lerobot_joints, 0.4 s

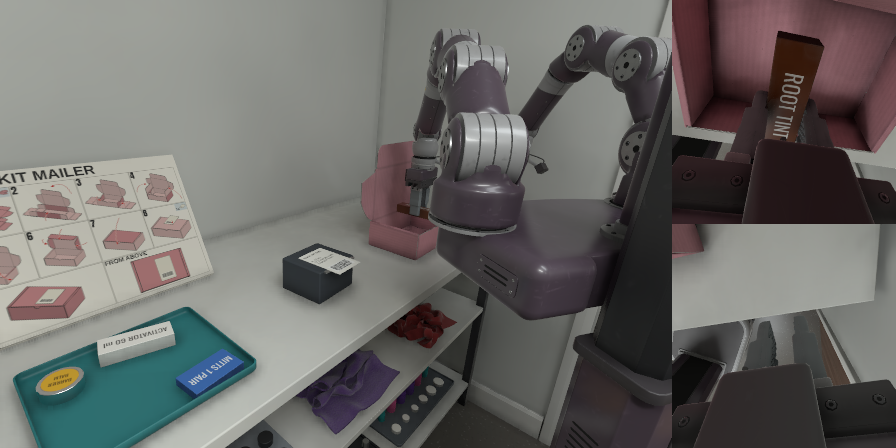R joints 11 29 33 78 10 35 -51, 514 -258 122, 11 7 -99, 54 -84 0, 20. L joints -21 48 12 76 0 44 53, 516 16 107, -1 0 -100, 54 -84 0, 31. Torso joints 705. Base. Camera -399 552 423, 90 -28 -34, -29 -96 4
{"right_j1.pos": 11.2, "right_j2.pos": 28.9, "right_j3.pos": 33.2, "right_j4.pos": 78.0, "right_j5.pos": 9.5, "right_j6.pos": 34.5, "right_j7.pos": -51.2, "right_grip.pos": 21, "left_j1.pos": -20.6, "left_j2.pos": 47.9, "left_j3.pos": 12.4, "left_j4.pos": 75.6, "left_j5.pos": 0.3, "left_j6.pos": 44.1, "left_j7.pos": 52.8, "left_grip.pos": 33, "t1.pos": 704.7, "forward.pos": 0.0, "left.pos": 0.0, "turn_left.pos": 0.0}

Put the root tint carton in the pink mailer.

{"right_j1.pos": 11.2, "right_j2.pos": 29.0, "right_j3.pos": 33.2, "right_j4.pos": 77.8, "right_j5.pos": 9.5, "right_j6.pos": 34.7, "right_j7.pos": -51.1, "right_grip.pos": 21, "left_j1.pos": -20.3, "left_j2.pos": 49.0, "left_j3.pos": 12.2, "left_j4.pos": 74.6, "left_j5.pos": 0.4, "left_j6.pos": 44.3, "left_j7.pos": 52.3, "left_grip.pos": 22, "t1.pos": 704.6, "forward.pos": 0.0, "left.pos": 0.1, "turn_left.pos": 0.0}
